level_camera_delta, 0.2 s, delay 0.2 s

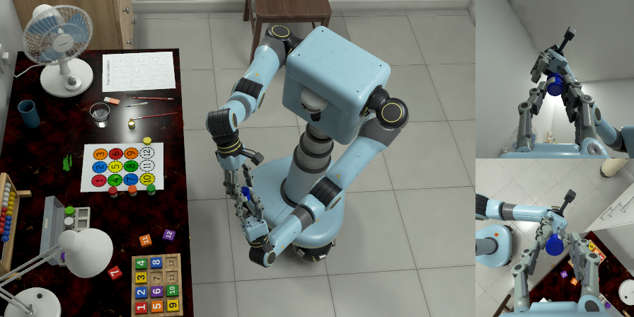R 116 1346 795, 32 87 -38, -58 -13 -80, 51. L 121 1369 789, -31 -87 38, 88 -11 46, 25. Camera 1753, 6 83 56, 100 -7 0

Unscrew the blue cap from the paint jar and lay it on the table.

R500501501500500500494 L500500500500500500475
